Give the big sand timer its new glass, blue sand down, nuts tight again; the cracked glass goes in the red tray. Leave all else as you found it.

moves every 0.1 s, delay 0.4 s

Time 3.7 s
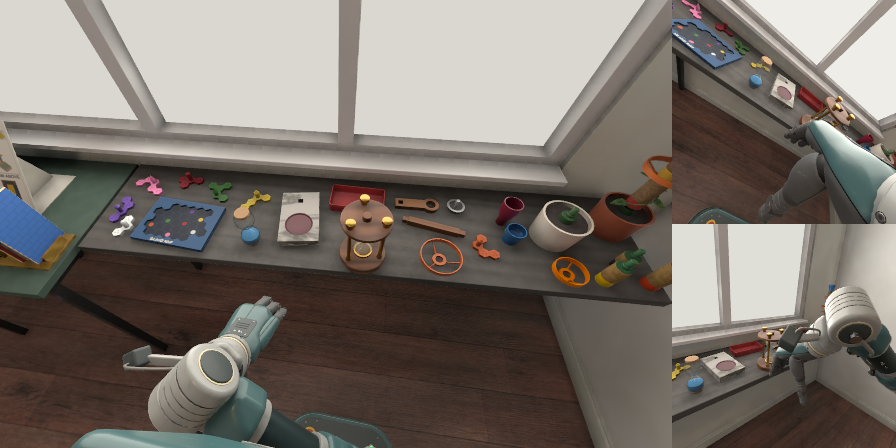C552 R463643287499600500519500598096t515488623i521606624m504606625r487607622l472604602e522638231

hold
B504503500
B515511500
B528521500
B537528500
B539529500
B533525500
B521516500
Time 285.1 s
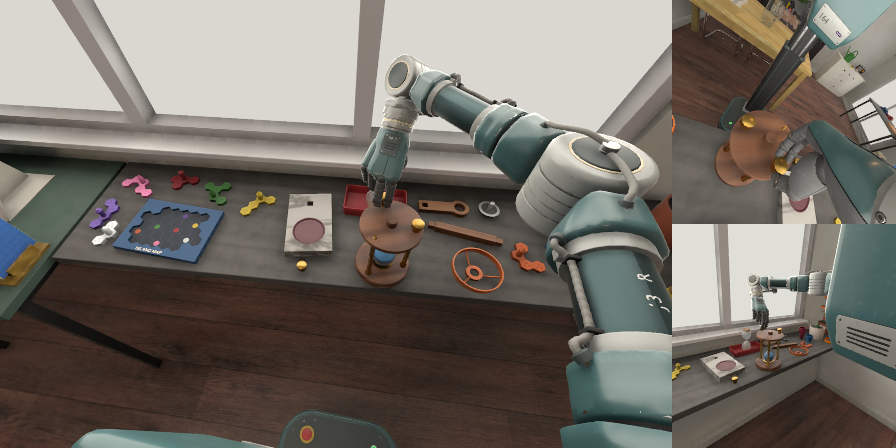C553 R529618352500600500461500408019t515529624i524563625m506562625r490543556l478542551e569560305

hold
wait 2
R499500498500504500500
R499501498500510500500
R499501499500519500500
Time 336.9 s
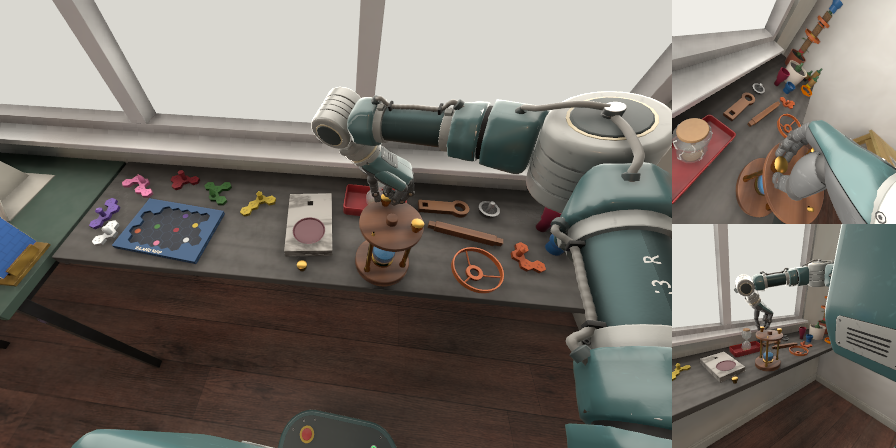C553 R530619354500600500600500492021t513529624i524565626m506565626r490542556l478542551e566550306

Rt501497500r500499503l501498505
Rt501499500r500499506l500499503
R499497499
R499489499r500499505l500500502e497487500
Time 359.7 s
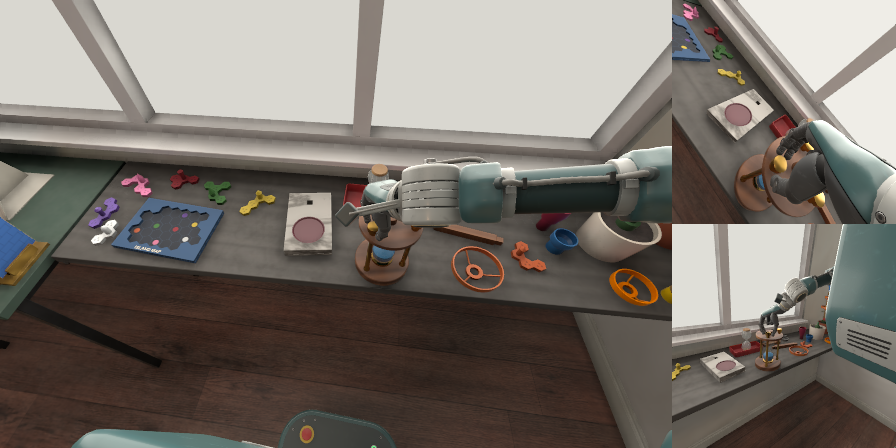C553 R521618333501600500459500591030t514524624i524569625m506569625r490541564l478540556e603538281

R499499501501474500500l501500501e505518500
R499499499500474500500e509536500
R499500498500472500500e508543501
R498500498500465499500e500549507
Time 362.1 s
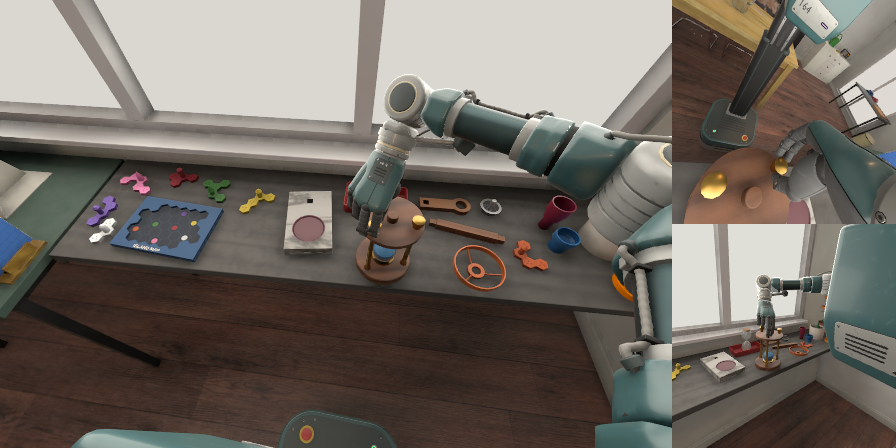C553 R522616333500600499439500421021t514528624i524564625m506564626r490540566l479540559e588557296

R500501501500547500500t501511497i499495499m499493497
R500501501501547500500r500500497l500500497
R500501501501546500500r500500497
R500501501501546501500t499508498m500493498l501501498
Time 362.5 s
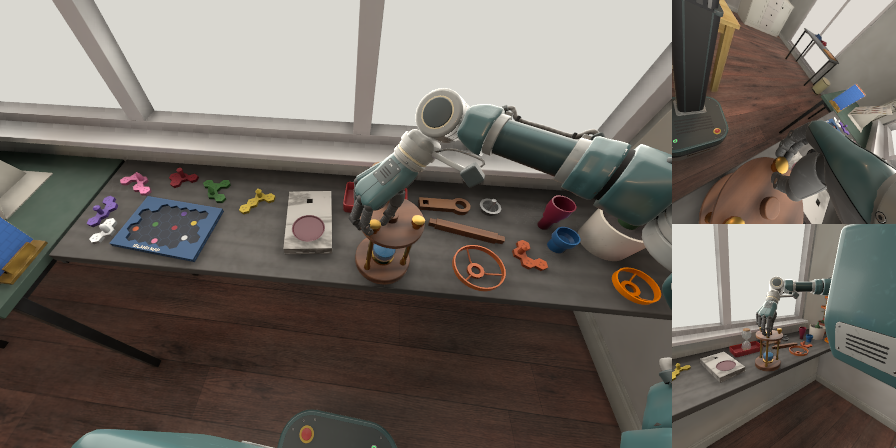C553 R521616333500600499404500473020t515530624i524564625m507565626r490540565l479540559e600558287

R501501501501545500500i499494498r500500497l501501498
R501502500501545500500l500501498
R500502500500547500500r499500497l500500498
R500502501500549500500
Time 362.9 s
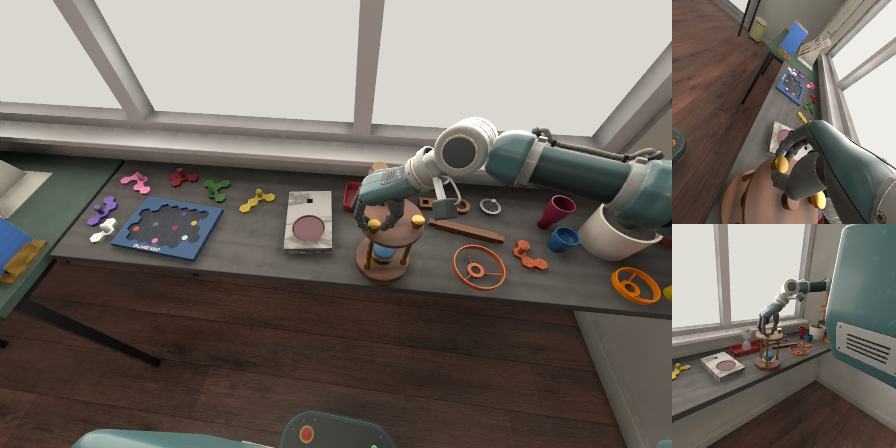C553 R521616333500600499409500541019t516531624i524564625m506564625r491540561l479540556e608552278

R500502501500548500500i499495499r500501498l500500498
R500502501500547500500
R501502501500547499500
R501502500500547499500t498510497m500495498r499501499l500501499
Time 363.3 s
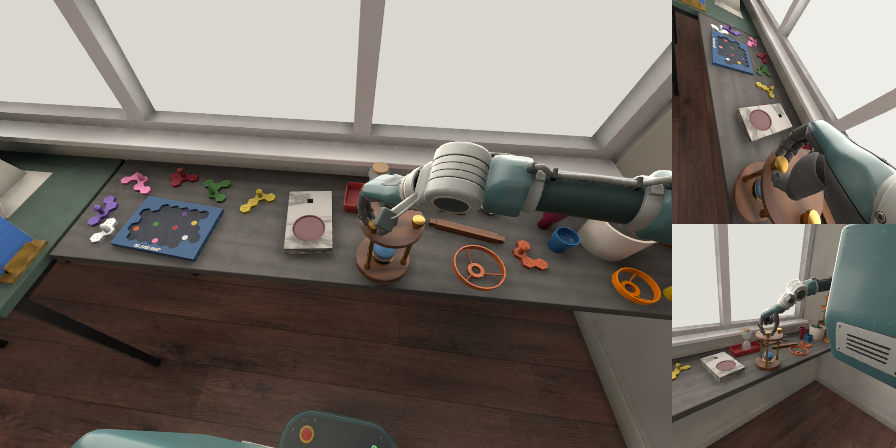C553 R521616333499600499456501590019t516530624i524564625m506564625r490540558l479541553e607551279

R501502500500547499500
R500502500500547498500
R500501500500547498500i499498499m500496499r500502499
R500501499499547499500
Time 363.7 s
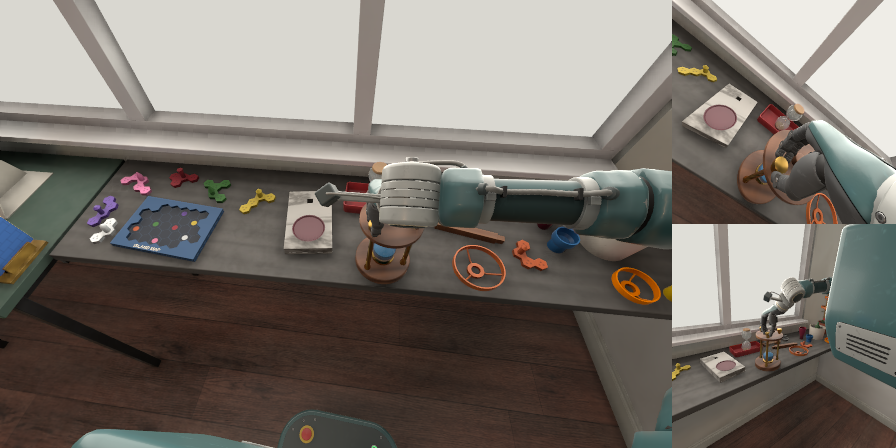C553 R521616333498600500524501597019t516529624i524562625m506563625r490541557l478541551e597555291

R500501499499547499500
R500501499499545499500t502512498
R500500499500537499500
R500500498500526499500
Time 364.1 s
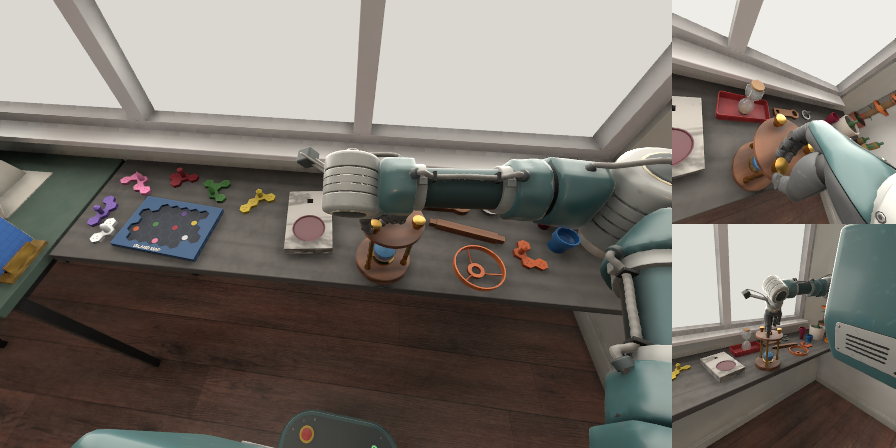C553 R521616334499600500581501559019t513529624i523562624m506563625r490543556l478542551e581562300

R500501499500513499500
hold
R500501499500501500500
hold
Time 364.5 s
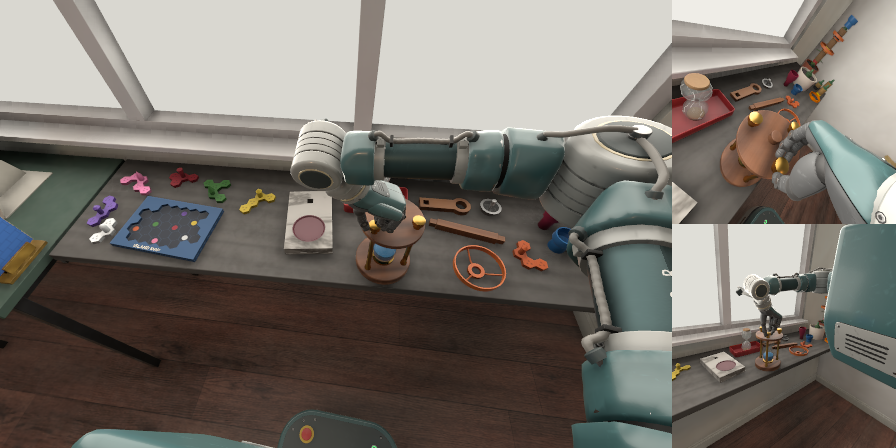C553 R522616333500600501600500509019t514529624i523563624m506564625r490543556l478542551e572554305

hold
R499500499500500500500
hold
hold
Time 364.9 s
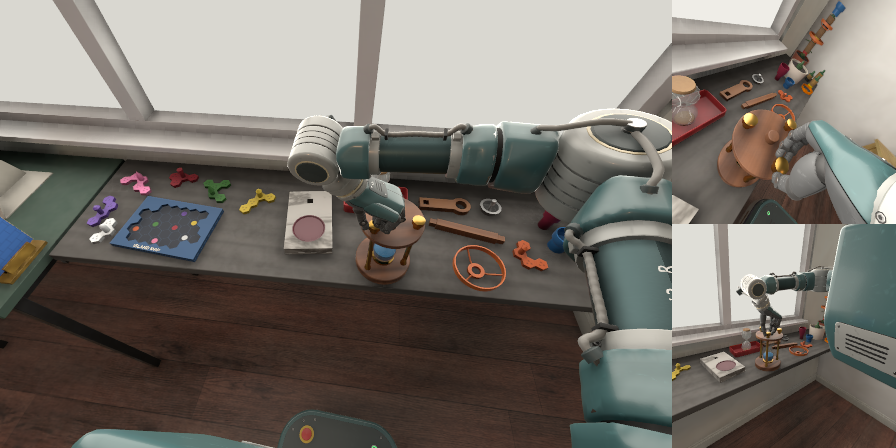C553 R521616334499600501600501505019t514530624i523563625m506564626r490543556l478542551e571553305

hold
R499500499
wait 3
R499500499500499499500t502509497
R500501499500498499500t501504499i500499500m500498499e499494500
R500501499500496499500t499500500i500501500m500501500e499490500
R499501499500492500500t500499500e501488499
R499501499500482500500t500499500i500502500m500502500
R500500499500471500500t500498500i500503500m500503500
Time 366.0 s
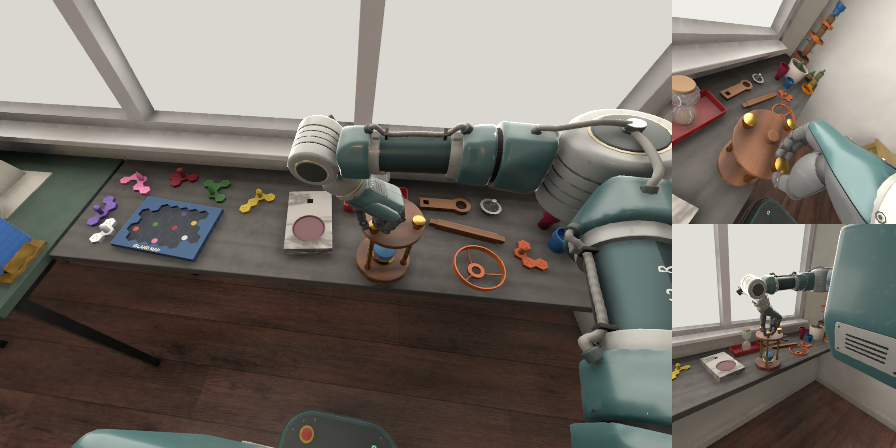C553 R521616333500600501600500506019t514529624i523563625m506564626r490543556l478542551e571552305

R500499499500460499500t500497500i500504500m500504500
R500499499500451499500t499497500i500502500e528484485
R499499499500446500500i500499500
R499499499501445500500t500499500i500500501m500501500r500498504l500499503e541488475
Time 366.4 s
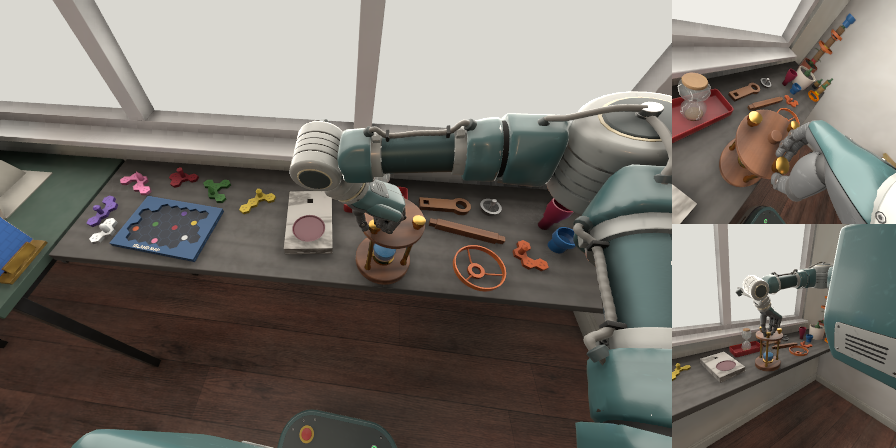C553 R521616333500600500596500527023t515527625i524565625m506566626r490543556l478542551e574547303

R500499500501446500500i500501501
R499499500500446500500t501500500i500502500r500498507l501498506e541495467
R499500500500447500500r500500504
R499498500501449500500i500501500r500500504l500500503e529494470
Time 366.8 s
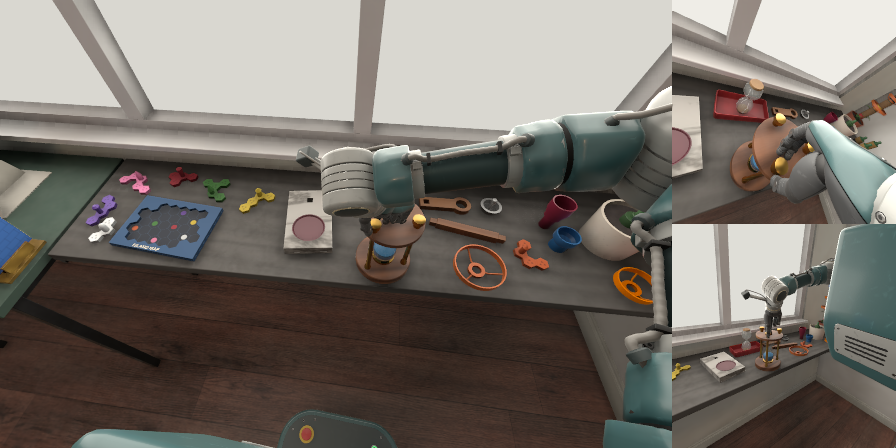C553 R521616333500600500553501585029t514524625i524567625m506569626r490543556l478542551e588541295

R499498500501457500500l500500502
R499499500500465501500r500500502
R499499501500469501500
R500498501500471500500r500499501l501500501
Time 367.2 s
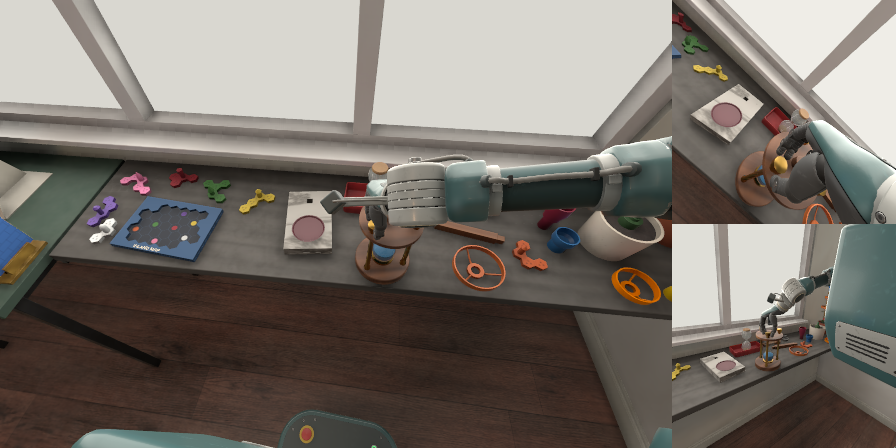C553 R521616333500600499476501597030t515524625i524569625m507570626r490541563l479539557e602539282

R499499500501472500500r500499501
R498499500501473500500e505520500
R499500500500473500500e509537500
R499500499500469500500e504545504
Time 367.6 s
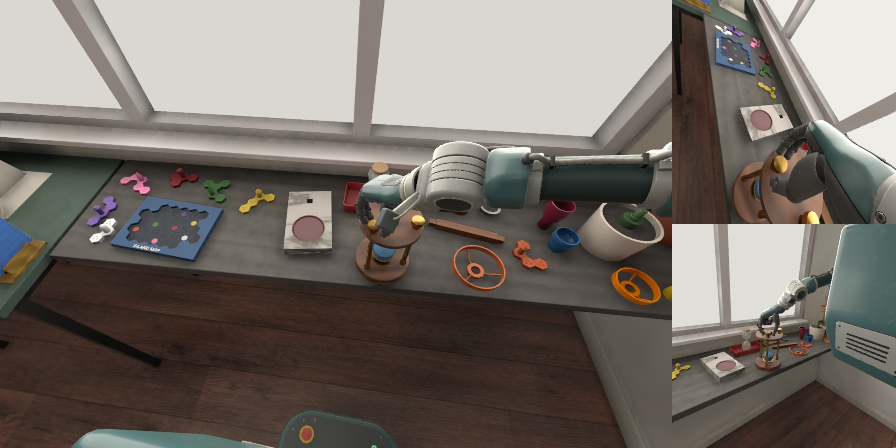C553 R521616333500600499430500571030t515524625i524569625m507570626r490541565l478539559e605535278

R499500498500461500500
R498500497500454499500
R497499498501450499500
R497499499501447500500e470524528
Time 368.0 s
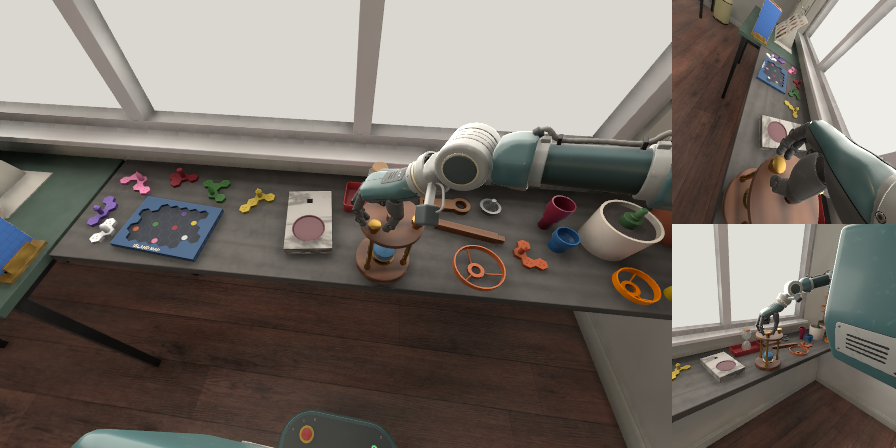C553 R521616333500600499407500537030t515524625i524569625m507570626r490540566l479539559e607547279

R498500499500445500500
R499500498500447499500e461505529
R499499498501458499500e468493522
R499499499501472499500
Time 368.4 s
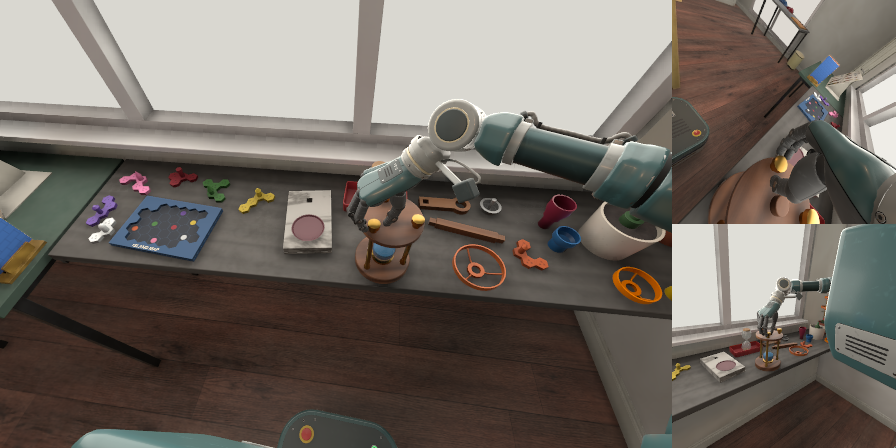C553 R521615333500600500402500479030t515524625i524569625m507570626r490540566l479539559e601555286

R500500499501486498500
hold
R499500499500499499500
hold
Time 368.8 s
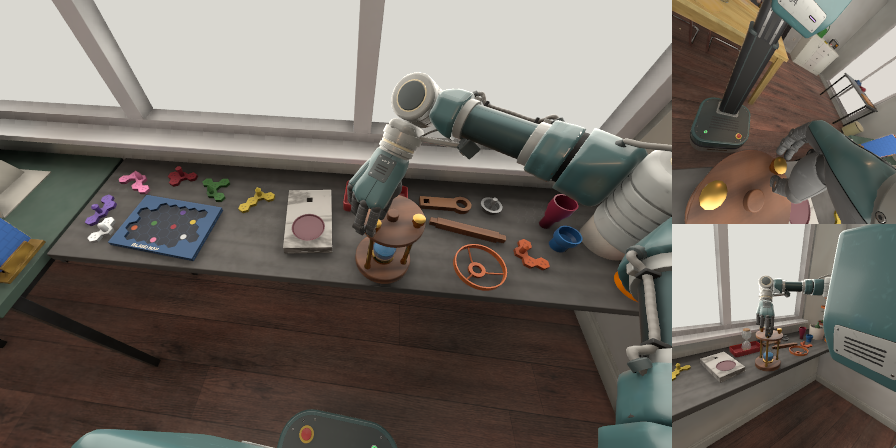C553 R521615332499600499447499416030t515524625i524569625m507570626r490540566l479539559e585558298

hold
R499500499500501500500t500504500i500497500m500496500
R499500499500502500500t500506500i500495500m500494500
R499500499500505500500i500495500m500494500
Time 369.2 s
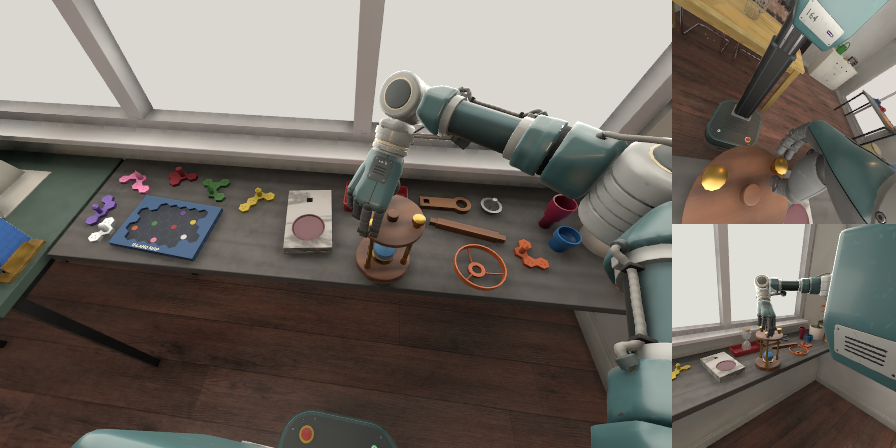C553 R521615333500600499454500411030t515524625i524569625m507570626r490540566l479539559e584558299

R499500500500514500500t500505500i500495500m500494500
R499499499500525500500t500500499i500495500m500499500
R500500499500535500500t501503499i500499500m500498499
R500501500500542500500t502508498i499498499m500496498r500500499l500500499
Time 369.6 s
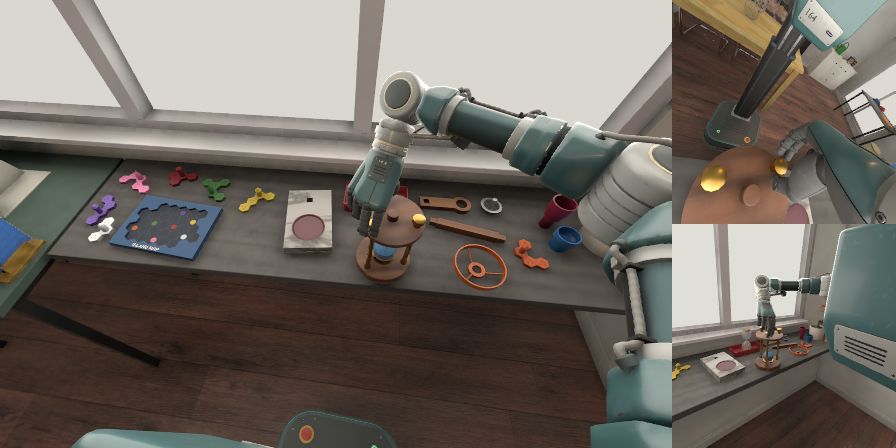C553 R521615333500600499452499412024t515527625i524566625m506566626r490540566l479539559e584558299

R500501501500546500500t502512497i499496498m499494497r500500497l500500497
R500501500500546501500t502512497i499494498m499493497
R500501500501546501500r500500497l501500497
R500501501501547500500r500500497
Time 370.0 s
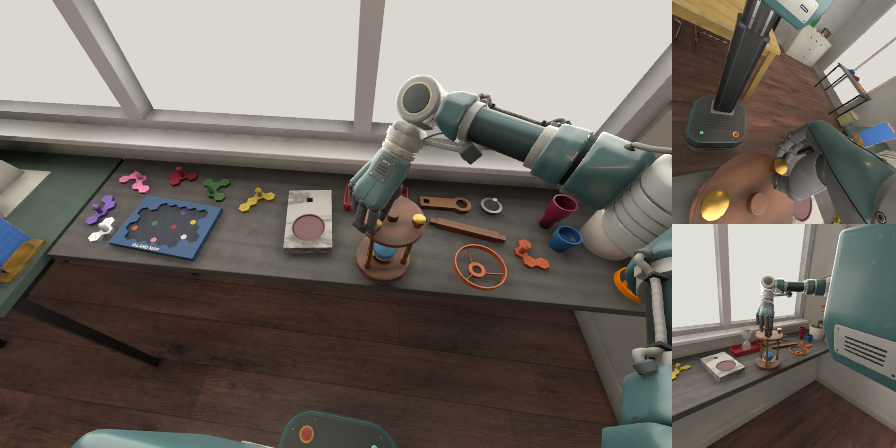C553 R521615333500600499420500440021t514528624i524563626m507564626r490540566l479539559e595559291

R500501501500547500500l501501498
R500502500500546500500r500500497l500500498
R500502500500546500500
R500502500500546500500t500510498r500501497l500500498
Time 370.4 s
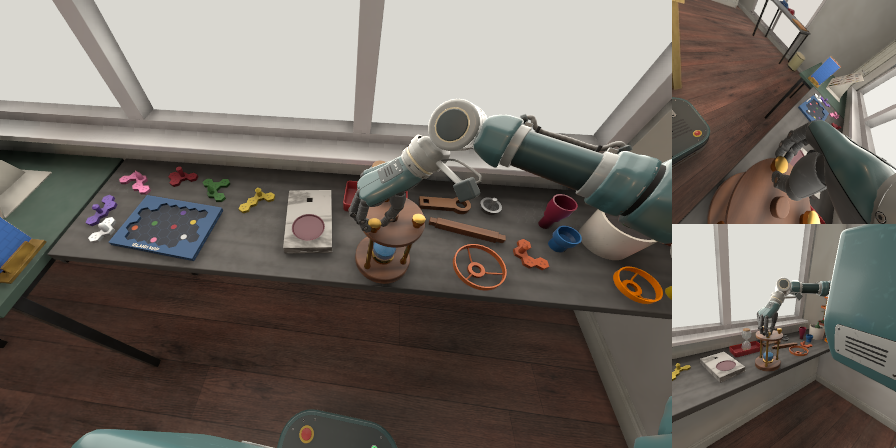C553 R521615333500600499400500496019t515530624i524564625m506564625r490540562l479539556e604558283

R500502500500546500500
R500502500500547500500
R500502500500547499500r499501499l500501499
R499502500500547499500
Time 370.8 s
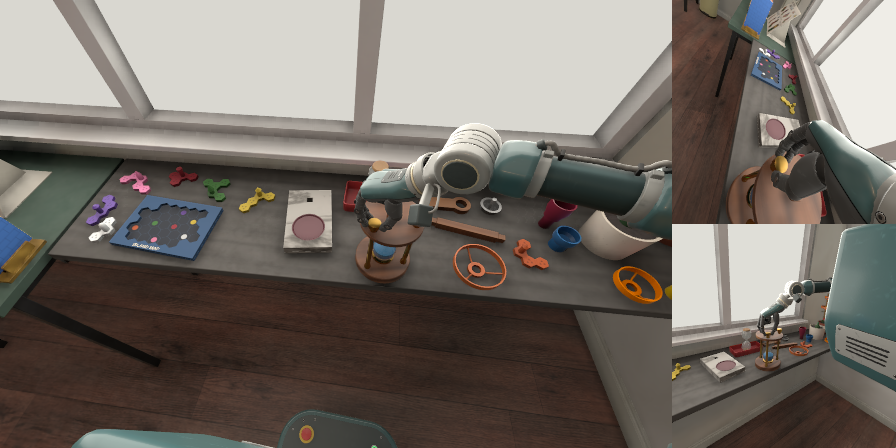C553 R521615333500600499426501567018t516530624i524564625m506563625r490540559l479540554e609552277

R499502500500547499500
R500502500500547499500t500511497m500495498r500501499l500501499
R500502500500547499500
R500502500500547499500
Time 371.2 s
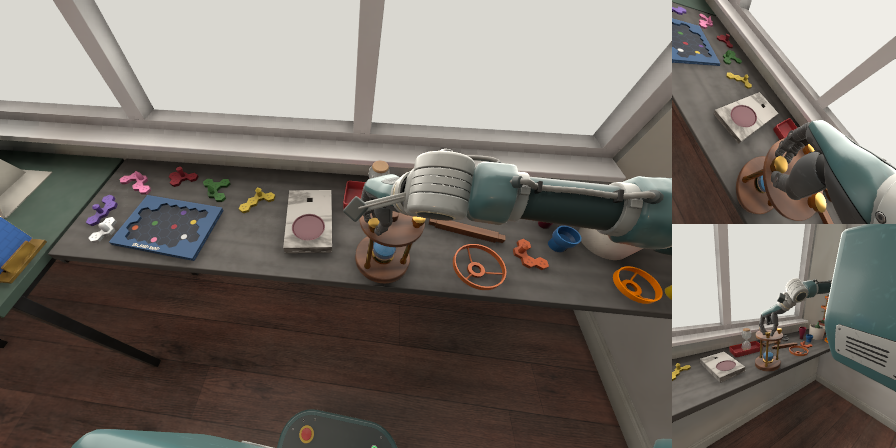C553 R521615333499600499477500597019t515530624i524563625m506563625r490541557l479540552e605555282

R500502500499547499500
R499501499499547499500
R499501499499547499500
R499501499499542498500t503512497m500496499r500501500
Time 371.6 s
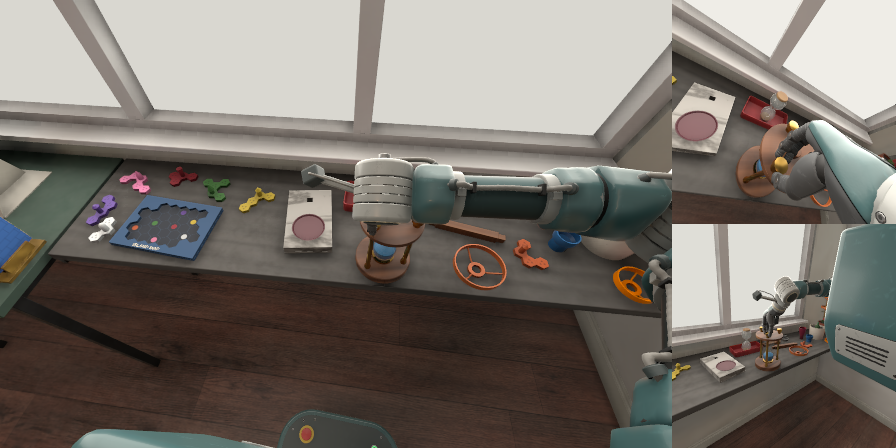C553 R521615334498600501553500585019t514529624i524562625m506562625r490542556l478542551e588561297

R499500499499533499500
R499500499499522499500
R500500499499510499500
Rt505512497m500495498
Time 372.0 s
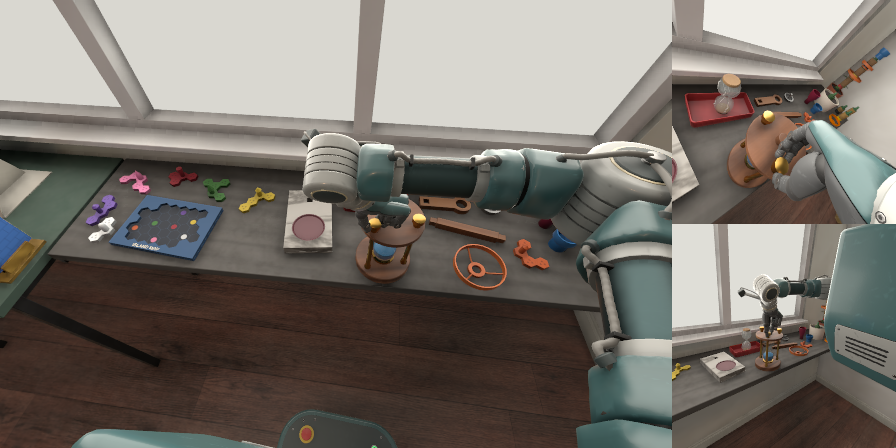C553 R521615334499600501595501532019t512529624i524562625m506563625r490542556l478542551e574555304

hold
hold
R499501499t502507498i499497499m500497499e497490500
R499501499499498500500t500501500i500499500m500499500e497487500
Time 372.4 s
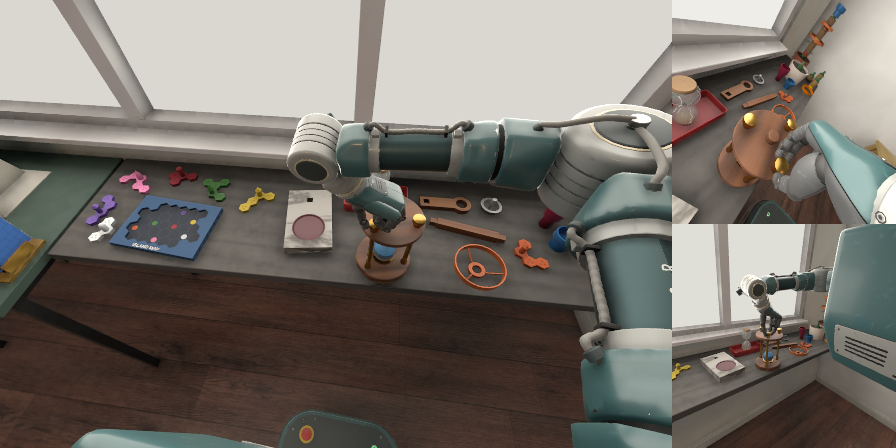C553 R522615334500600501600500506019t513529624i524562625m506563625r490543556l478542551e571552305

R499500499499495500500t499499500i500501500m500501500e499492500
R499500499500492499500t500499500i500502500m500502500
R498501498500483499500t500498500i500502500m500503500
R499500499500471499500t500498500i500503500m500503500
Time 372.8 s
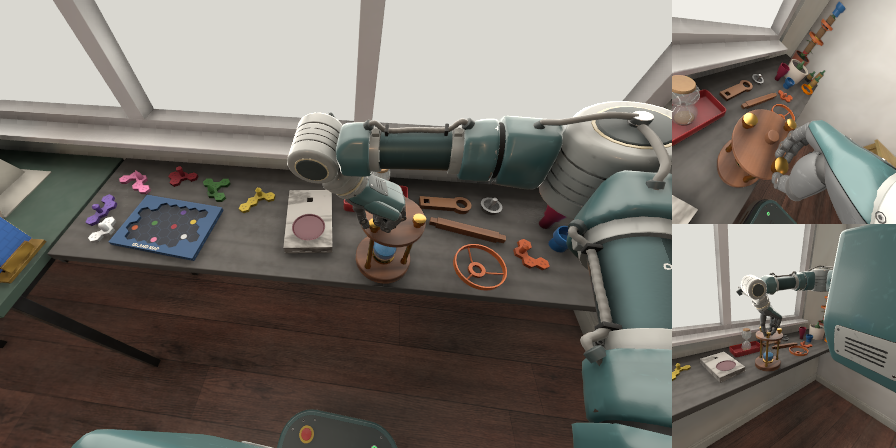C553 R521614334500600501600500506019t514529624i524562625m506563625r490543556l478542551e571549305

R500499499500459500500t500497500i500503500m500504500e521487490
R500499499500450500500i500503500r500499502l500499502
R500499499500447499500t501499500i500503500r500497504l500499503e535486479
R499499499501446499500r500497505l501498506
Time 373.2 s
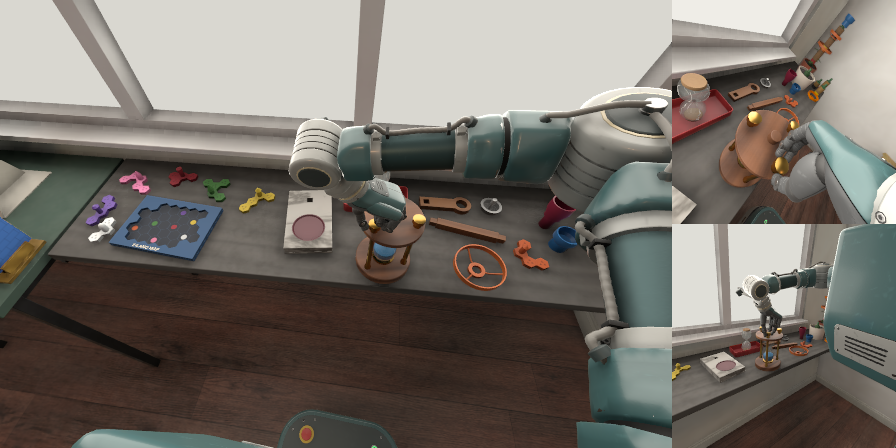C553 R521615333500600500597500526024t513526624i524565625m506566625r490543556l478542551e573547303

R499499499501446500500t501500500r500499506l500499504e543493470
R500499500500446500500t501500500r500500504l500500503
R499500500500447500500r500501503l500500502e538497467
R499500500500449500500r500500502
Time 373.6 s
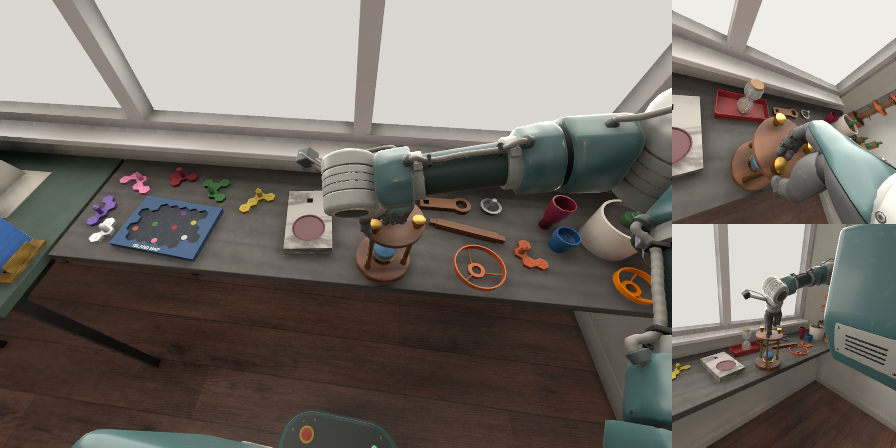C553 R521614333500600500553500585030t514524624i524569625m506569625r490541559l478541553e588540295

R499498500501456500500r500500502e519492478
R499498500501464501500l501500501
R499499501500469500500
R500499501500470500500
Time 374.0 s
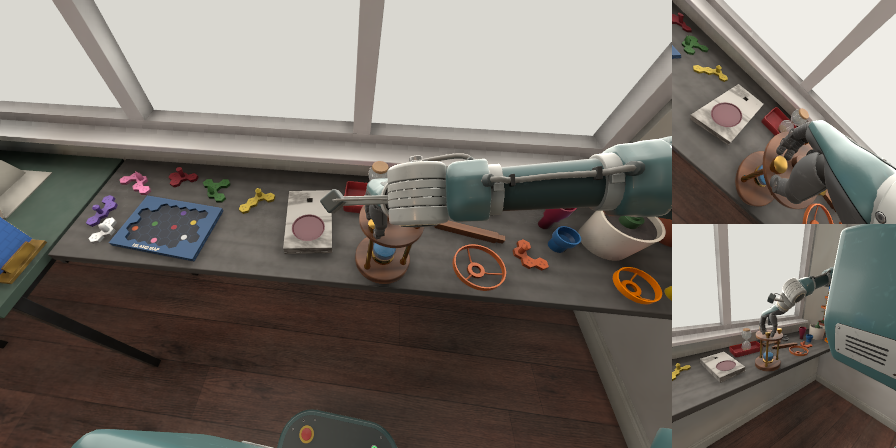C553 R521616333500600499476501597030t515524624i524569625m506569625r490541564l478540558e602539282

R499499501500471500500l500499501e503507498
R499499501501472500500e507527499
R499500499500472500500e508538501
R499500498500468500500e503545505
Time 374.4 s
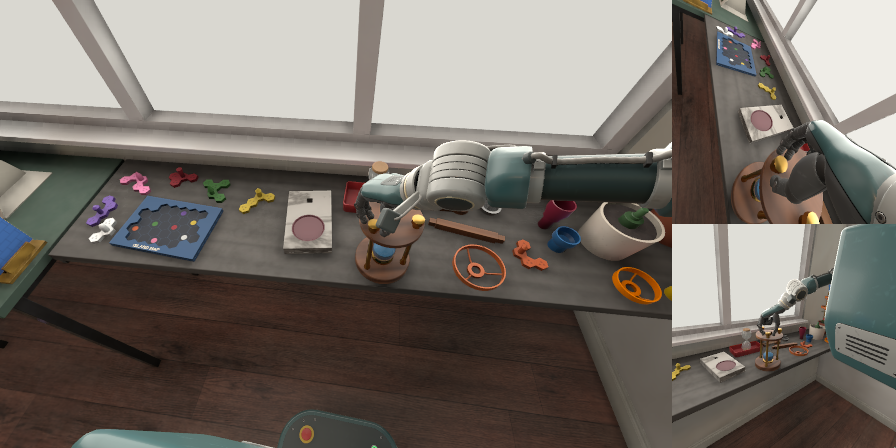C553 R521616333500600499429501570030t515524624i524569625m506569625r490540566l479540559e605535278

R498500498500460500500
R498500498500453499500
R498499499501449499500e475528525
R498500498501446500500
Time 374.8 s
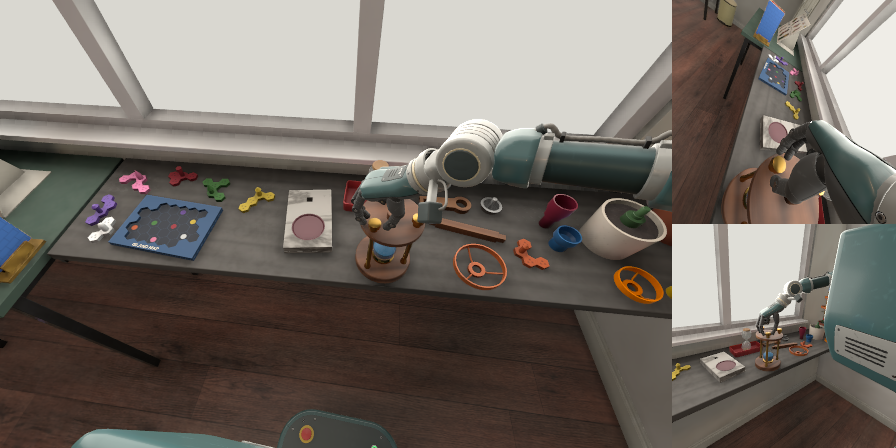C553 R521615333500600500406500535030t515524624i524569625m506569625r490540566l479539560e607549279

R498501498500445500500e462508531
R498500499501449499500
R499499499501461498500e469493521
R499499499500474498500
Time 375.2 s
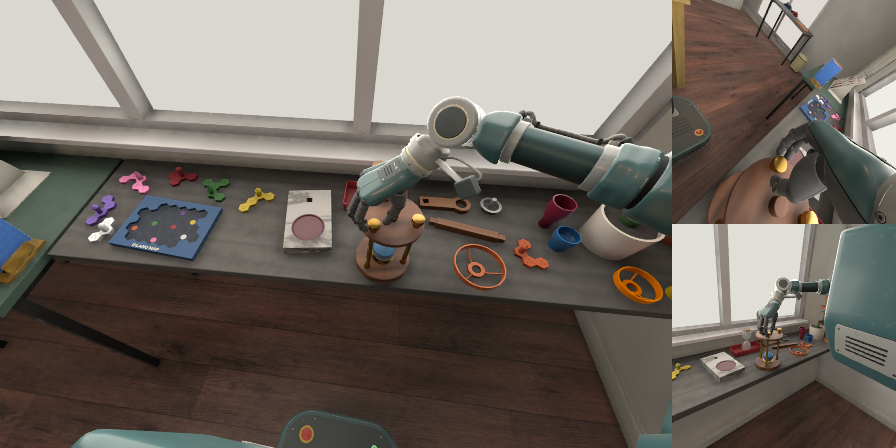C553 R521616333500600500406500465030t515524624i524569625m506569625r490540566l478539560e597561289

R500500499500488499500
hold
R500500499501500499500
hold
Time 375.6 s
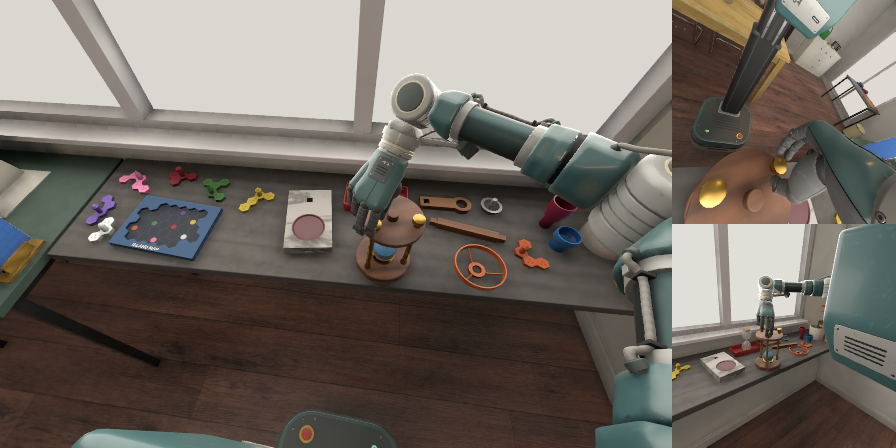C553 R521616333499600499448499415030t515524624i524569625m506569625r490540566l478539560e585560298

hold
hold
Rt500501500i500499500m500499500
R499499500500501500500t500505500i500495500m500495500
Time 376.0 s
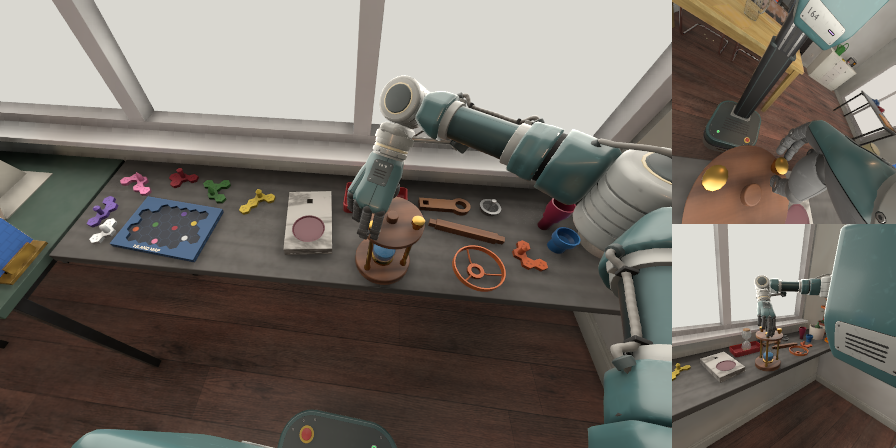C553 R522616333500600500453500412030t515524624i524569625m506569625r490540566l478539560e584560298

R499499500500503500500
R499500499500512500500t500505500i500495500m500495500
R499500499500522500500t500504500i500495500
R499500499500532500500t501501500i500499500m500499500
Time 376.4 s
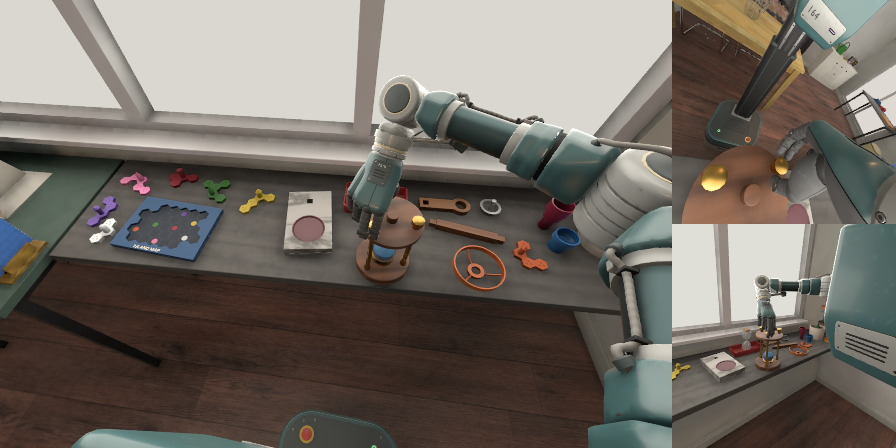C553 R521616333500600500453500412027t515526624i524568625m506567625r490540566l478539560e584560299

R499501500500540500500t502506498i499498499m500497498r500500499l500500499
R500501500500544501500t502510497i499497499m500495498r500500497l501500497
R500500500500546501500t502511497i499495499m500494498
R500500500500546500500i499495498r500500497l501501497
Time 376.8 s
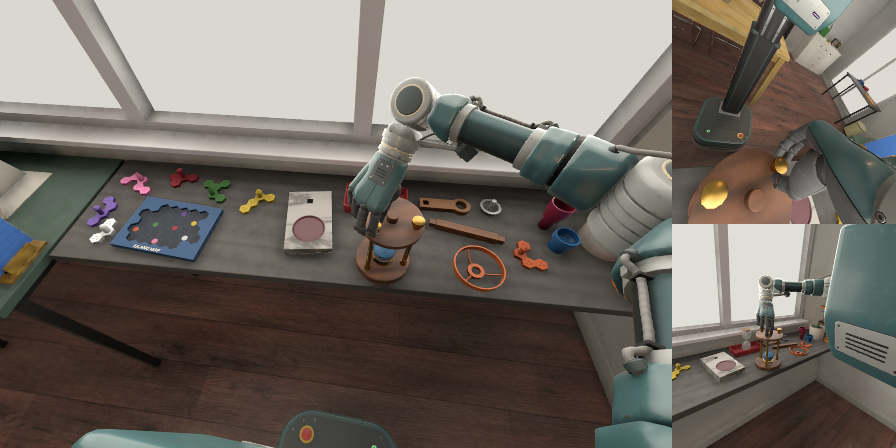C553 R521616333500600500428500430021t514528625i524563626m506564626r490540566l478539560e590561294

R499501500500546500500t501509498i499494498r500500497l501501497
R499501500500547501500
R500501500500546501500r500500497l500500498
R500501500500546500500
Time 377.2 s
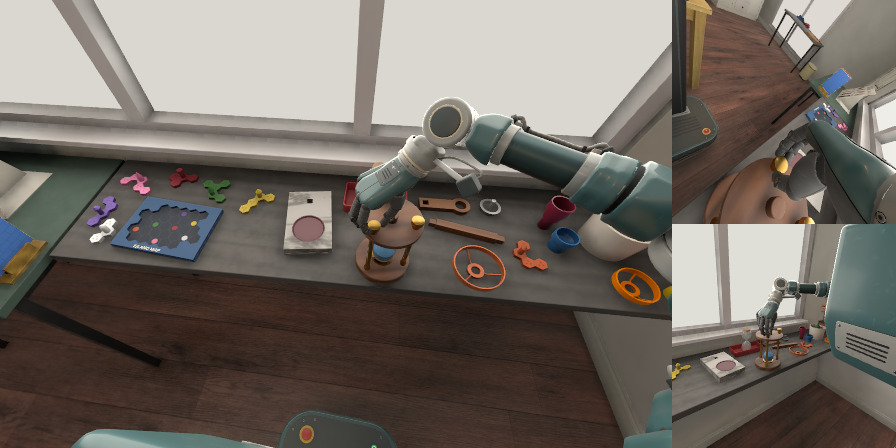C553 R521617333501600499400501491019t515530624i524564626m506564625r490540563l479539557e603561283

R499502499500546500500r500501497l500500498
R499502499500547500500
R499502500500547500500
R499502500500547500500r499501498l500501499
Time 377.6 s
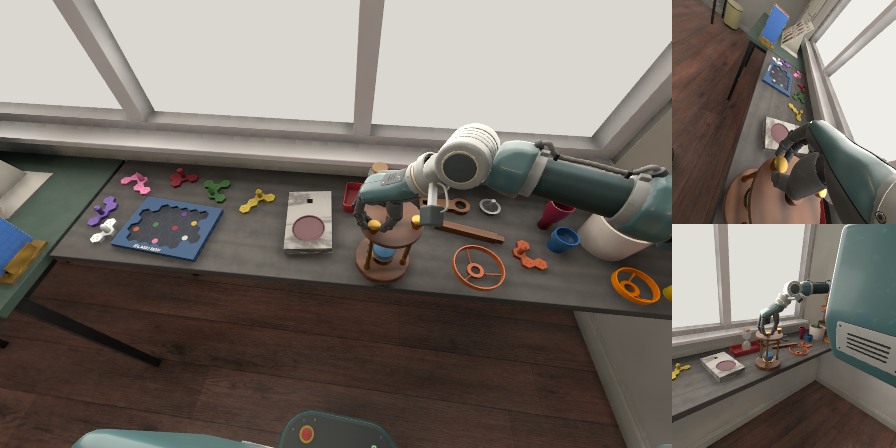C553 R521617333500600499417500556019t516530624i524564625m506563625r490540560l479540554e609556277

R499502500499547500500
R499502500499547499500
R499502500500547499500t501510497i499496499m500496498r500502499l500501499
R500501500500547499500
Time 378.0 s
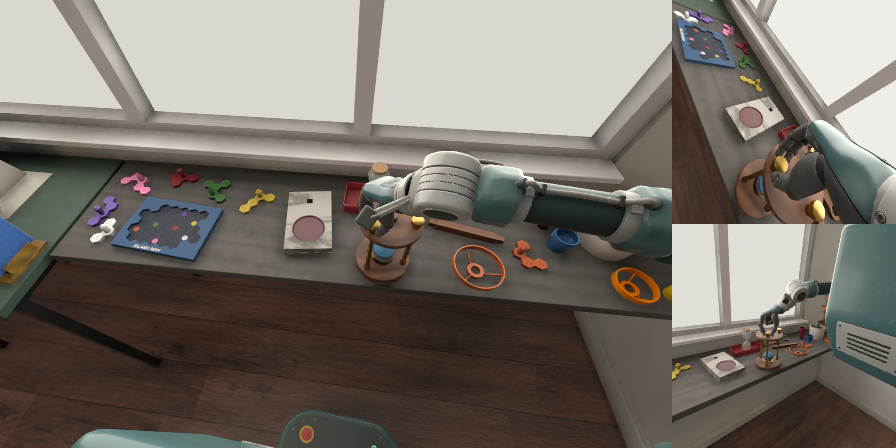C553 R521616333499600500464500593019t515530624i524563625m506563625r490541558l479540552e608557279

R500501500499547499500
R499502500499547499500
R499501499499547499500
R499501499499547499500
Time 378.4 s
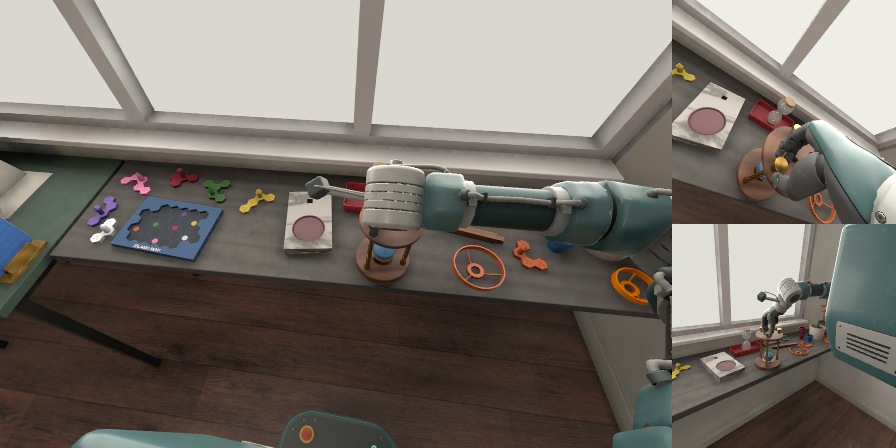C553 R521616334498600501540500591019t514529624i524563625m506563625r490543556l478542551e593564293

R499501499499545499500
R499500499499537499500t504511497
R499500499499526500500
R499500499499514500500
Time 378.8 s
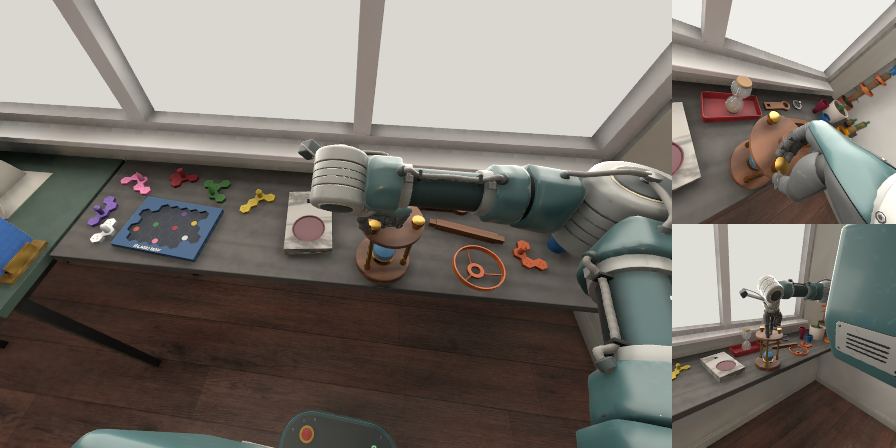C553 R521617334499600501590500544019t513529624i524562625m506563625r490543556l478542551e578561302

hold
hold
R499500499499499499500t503508498i499498499m500497499e496489501
R499500498499497499500t501502500i500499500m500499500e496486501
